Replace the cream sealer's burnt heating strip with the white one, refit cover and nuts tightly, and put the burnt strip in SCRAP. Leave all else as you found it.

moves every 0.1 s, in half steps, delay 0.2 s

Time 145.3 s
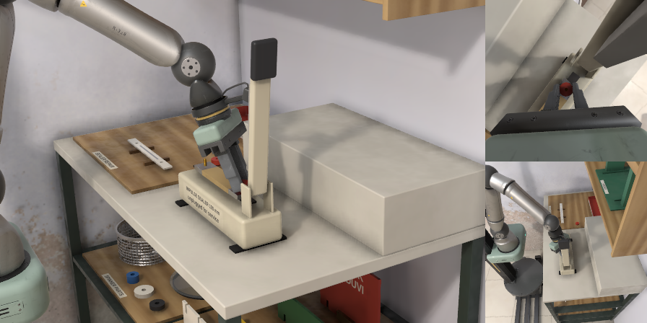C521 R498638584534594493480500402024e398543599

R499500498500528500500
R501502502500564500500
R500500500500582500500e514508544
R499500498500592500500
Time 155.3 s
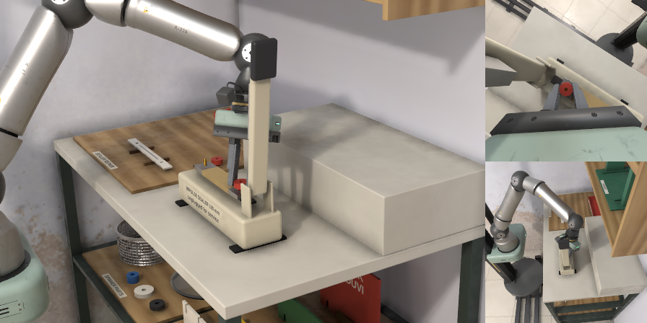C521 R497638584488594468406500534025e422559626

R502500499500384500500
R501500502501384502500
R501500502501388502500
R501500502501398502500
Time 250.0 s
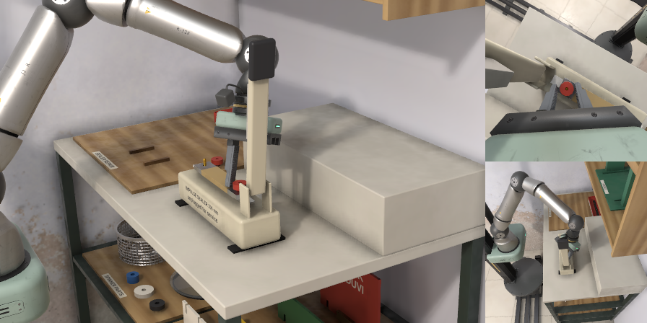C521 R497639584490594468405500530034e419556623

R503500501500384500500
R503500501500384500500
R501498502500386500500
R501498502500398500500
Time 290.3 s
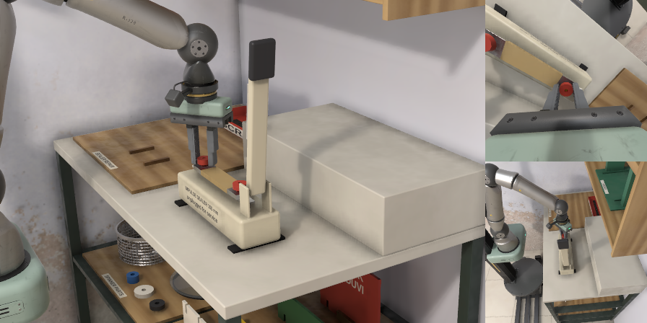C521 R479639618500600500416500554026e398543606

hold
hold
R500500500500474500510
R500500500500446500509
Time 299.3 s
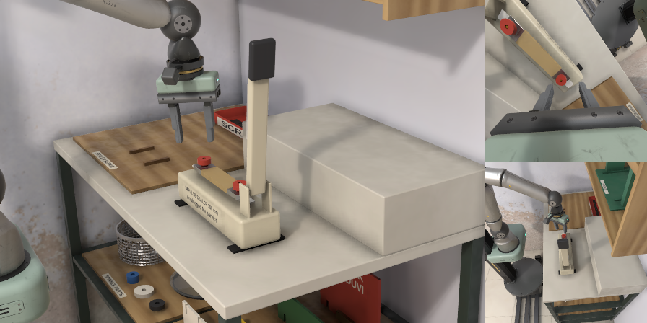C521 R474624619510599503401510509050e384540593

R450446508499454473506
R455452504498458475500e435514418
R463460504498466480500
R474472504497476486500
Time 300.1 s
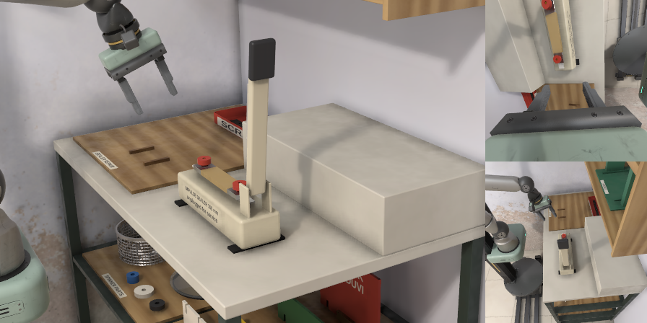C521 R458608621534593512414536463064e361543568

hold
hold
hold
hold
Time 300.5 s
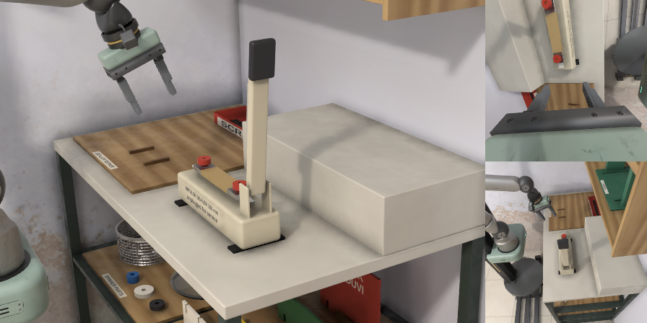C521 R458608621534593512414536463064e361543568

hold
hold
hold
hold
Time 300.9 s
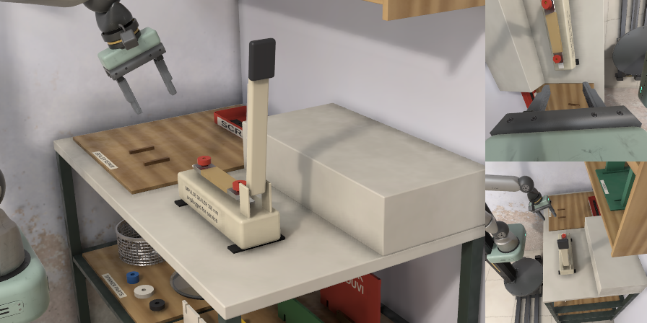C521 R458608621534593512414536463064e361543568

done
